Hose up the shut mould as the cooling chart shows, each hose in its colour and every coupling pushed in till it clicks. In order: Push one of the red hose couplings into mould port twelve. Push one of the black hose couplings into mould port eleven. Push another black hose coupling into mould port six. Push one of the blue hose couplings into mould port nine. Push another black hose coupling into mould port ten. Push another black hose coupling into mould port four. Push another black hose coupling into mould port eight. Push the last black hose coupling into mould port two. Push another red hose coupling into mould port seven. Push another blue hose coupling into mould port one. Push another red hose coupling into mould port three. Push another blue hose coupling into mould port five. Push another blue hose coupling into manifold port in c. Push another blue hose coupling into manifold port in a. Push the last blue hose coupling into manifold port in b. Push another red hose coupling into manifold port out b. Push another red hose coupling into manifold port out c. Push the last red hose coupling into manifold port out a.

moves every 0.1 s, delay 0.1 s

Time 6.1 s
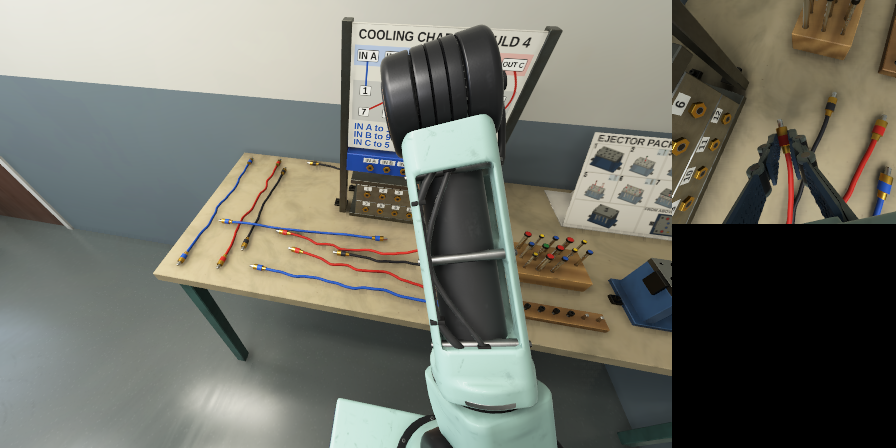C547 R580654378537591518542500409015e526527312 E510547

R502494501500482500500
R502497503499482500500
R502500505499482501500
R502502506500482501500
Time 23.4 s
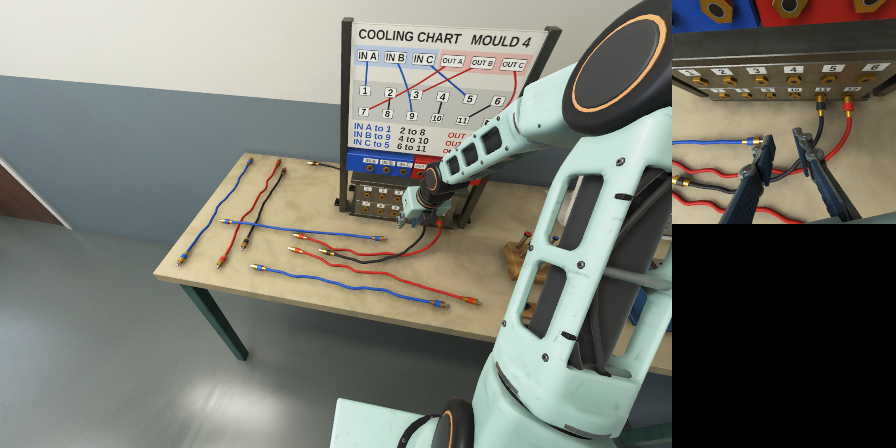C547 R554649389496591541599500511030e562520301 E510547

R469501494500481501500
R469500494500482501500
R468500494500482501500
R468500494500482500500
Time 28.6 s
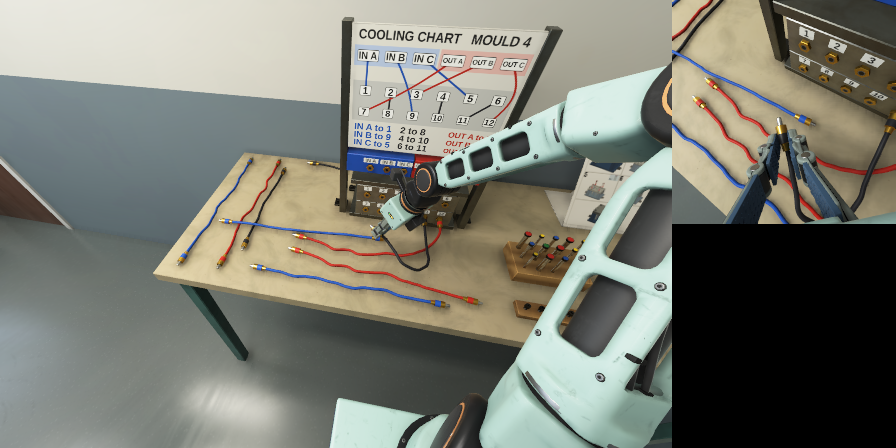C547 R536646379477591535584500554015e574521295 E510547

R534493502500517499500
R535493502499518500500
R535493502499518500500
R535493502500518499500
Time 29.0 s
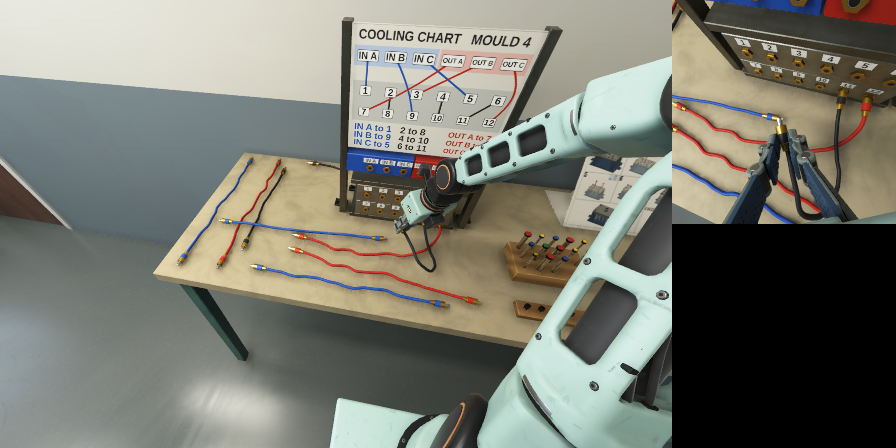C547 R551643379487591539595501530015e571517291 E510547

R535493503500518499500
R535493504500518500500
R535495505500517500500
R535498508500517499500
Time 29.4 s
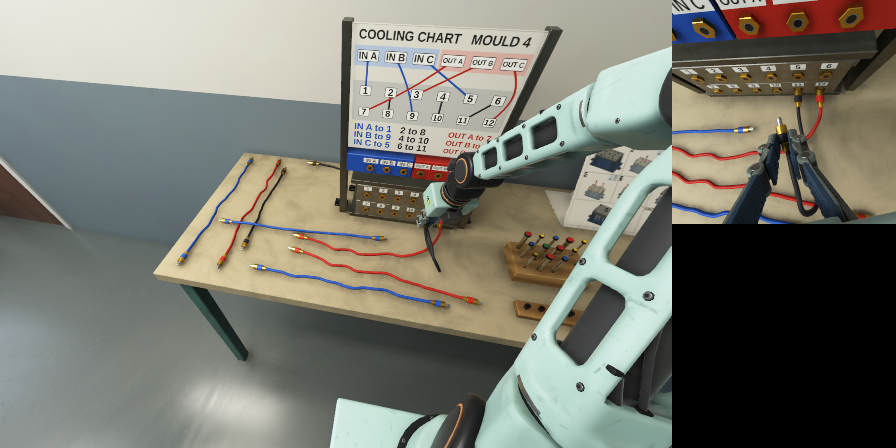C547 R567640381498591541600501503015e568514289 E510547

R533503515500515499500
R530508521500511499500
R521511522500506500500
R510511519e509514516
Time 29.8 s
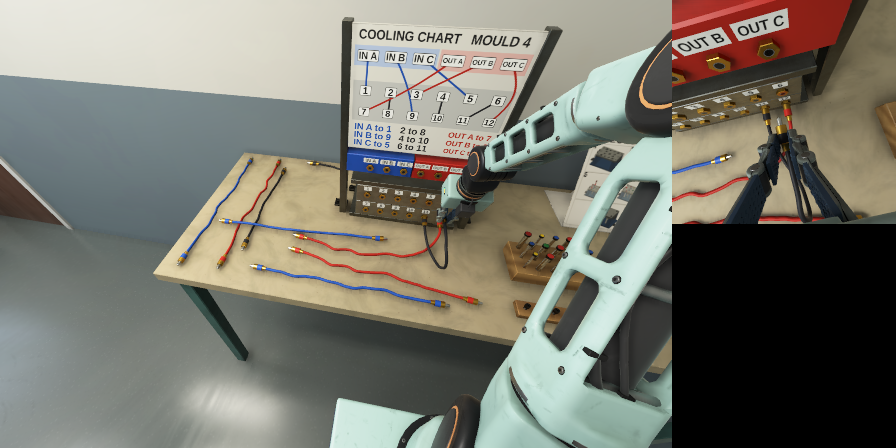C547 R581641387507592540598500481015e567517295 E510547

R503507511e505508509
Re501502503
hold
hold
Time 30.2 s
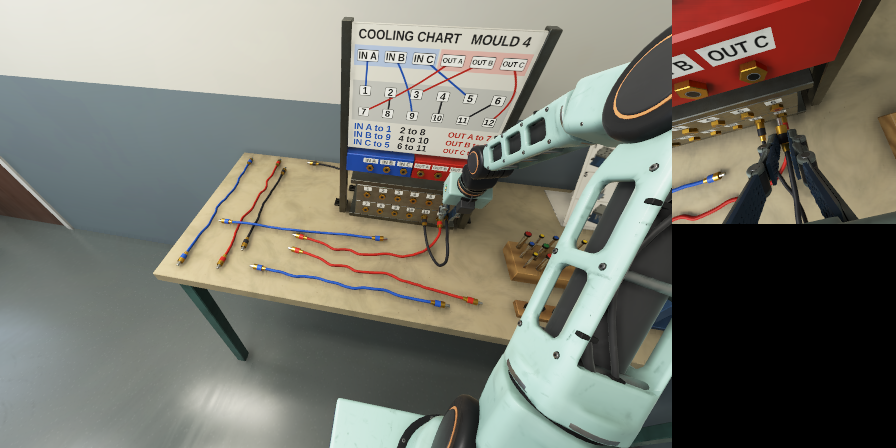C547 R584644392508591540598500480015e569521299 E510547

R501499503
R502499506501501500500
R502499508
R502500508
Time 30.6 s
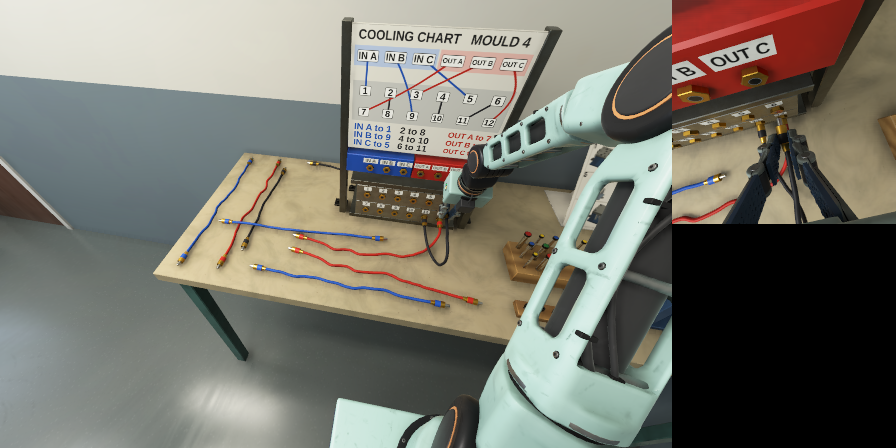C547 R584644393508591540598500479015e569521300 E510547

R502499510501500499500
R502499512502500499500
R502497515504500499500
R503496519505500500500
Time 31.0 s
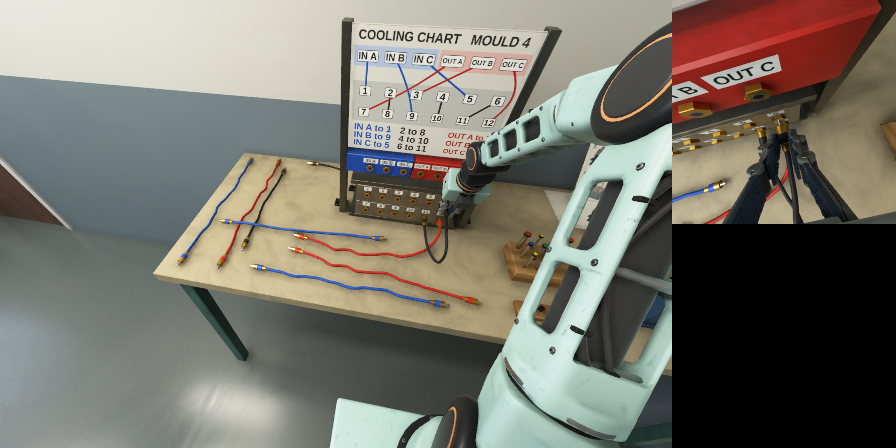C547 R585644396509591540598500479015e570523302 E510547

R504496522506500500500
R504495526507500499500
R504494527
R504494526
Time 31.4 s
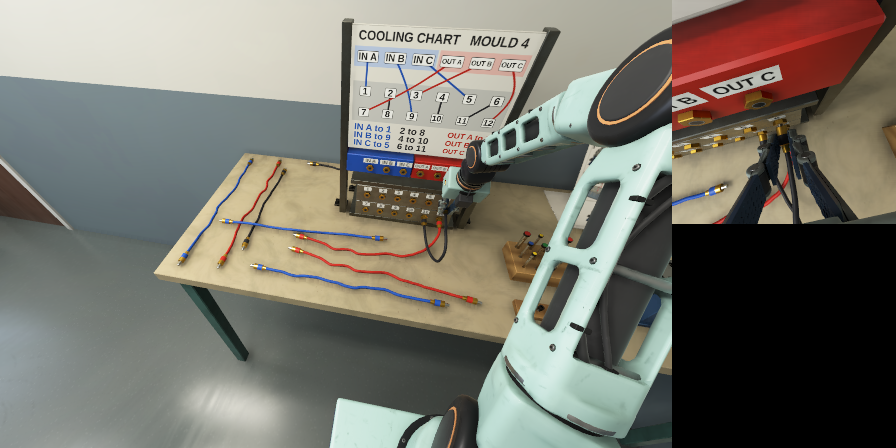C546 R585644399508591541598501479015e570524304 E510547

R503494523507499499500
hold
R502496513505500499500
R501497507502500499500
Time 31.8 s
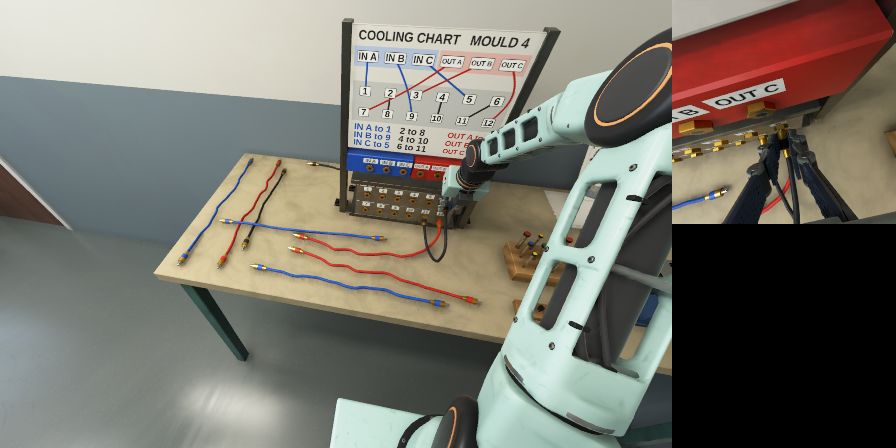C547 R585644401508591542598501479015e571525305 E510547

R500499501500500500500
R499500496498500500500
R499500495
hold
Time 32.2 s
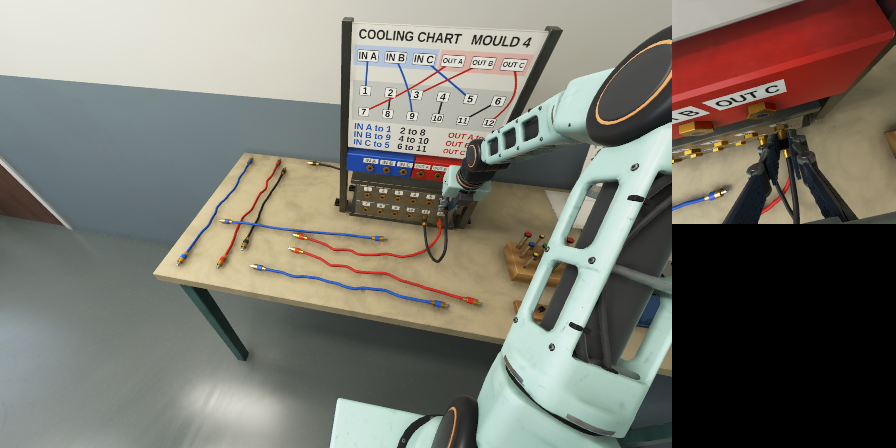C547 R585644399509591541598500479015e570524303 E510547

hold
R500499499500500500500
hold
hold
hold
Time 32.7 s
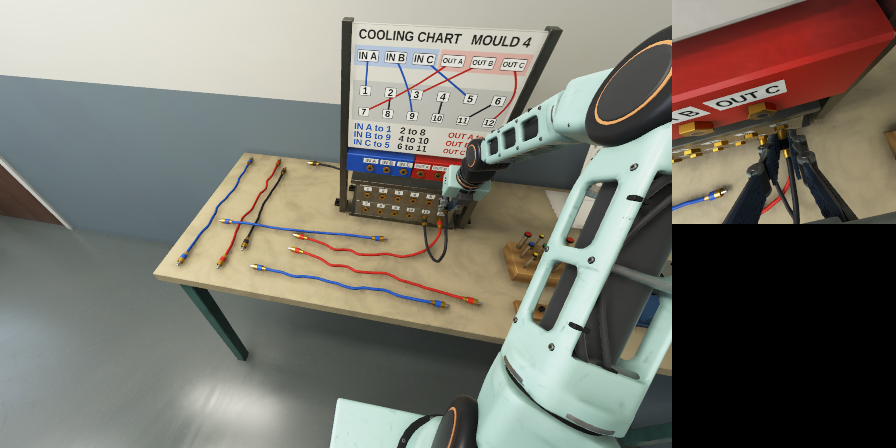C547 R585644399509591541598500479015e570524303 E510547

R500500500
hold
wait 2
R500500500500500500510
hold
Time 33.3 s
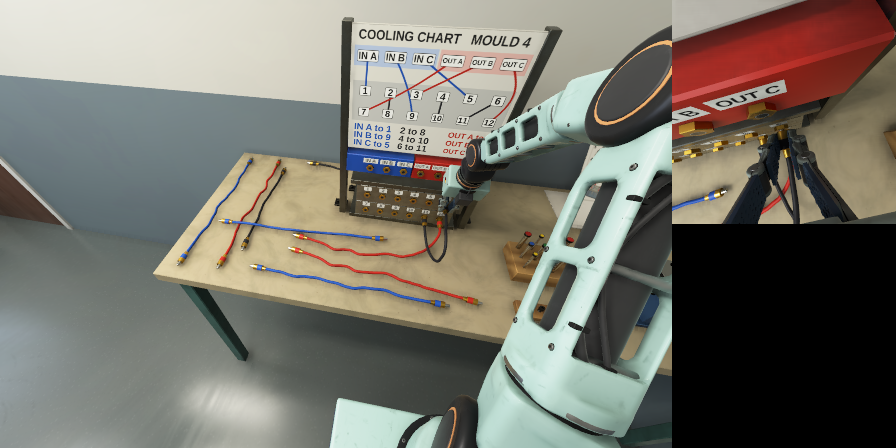C547 R585644400509591541598500479015e570524303 E510547

hold
hold
hold
hold
R499501492499500500500
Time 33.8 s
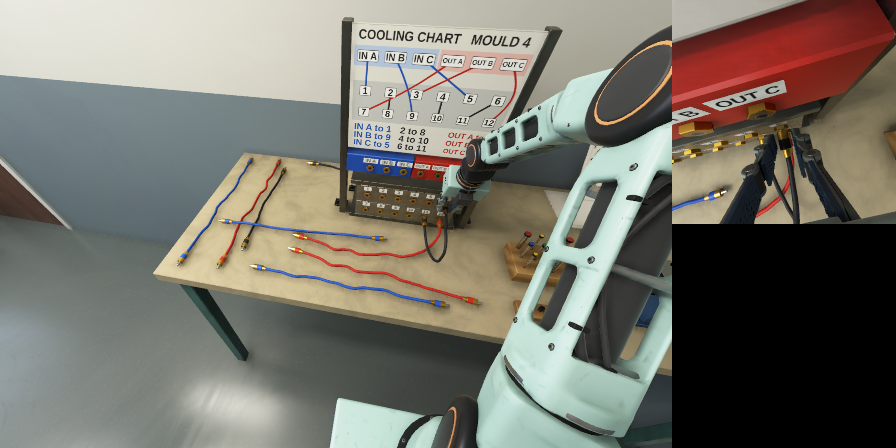C547 R585644400509591541598500479025e570524303 E510547

R497502485498500500500
R497502485
R497502488
R498503490499499500500
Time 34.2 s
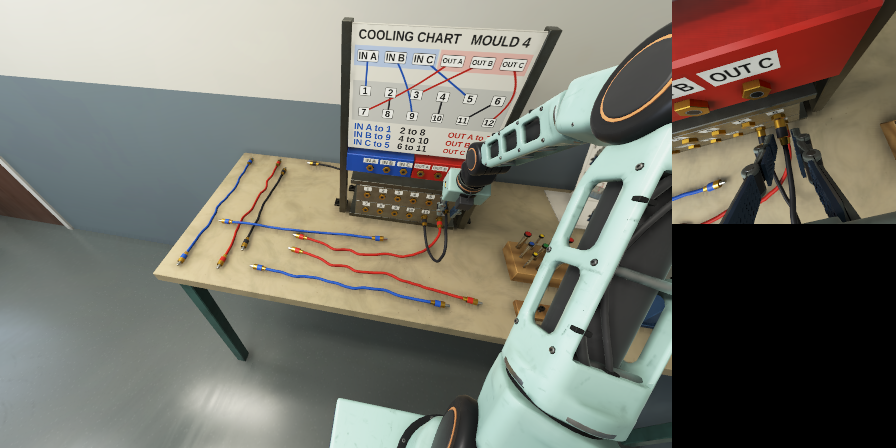C547 R584644395509591540598500479025e569523301 E510547

R498502491
R499501494
hold
hold
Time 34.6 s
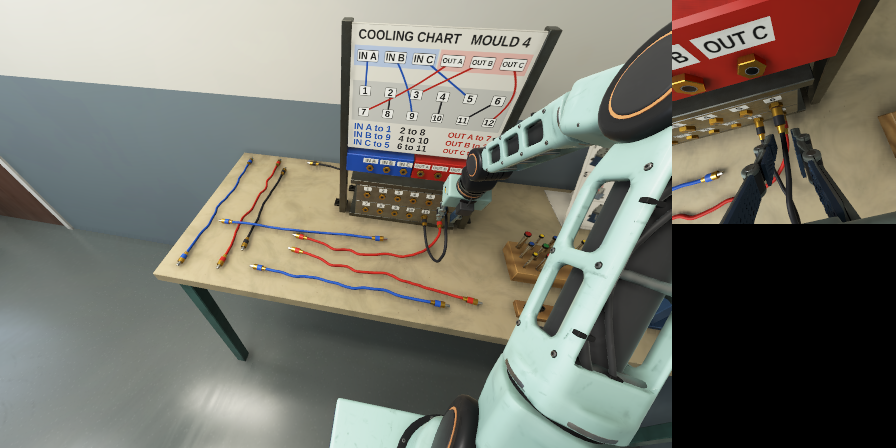C547 R584645391508592539598500480025e569521300 E510547

R500500500500500501475
hold
R500500500500500500500
hold
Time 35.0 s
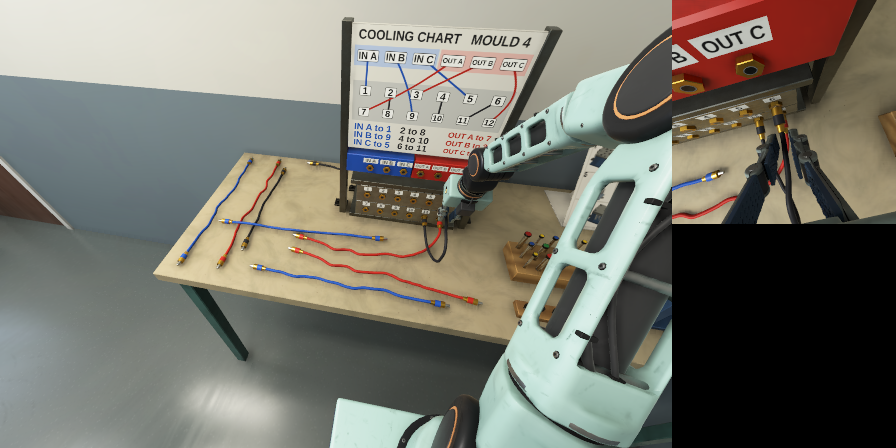C547 R584645391507592539598501480013e570521299 E510547

hold
R500500500
hold
hold
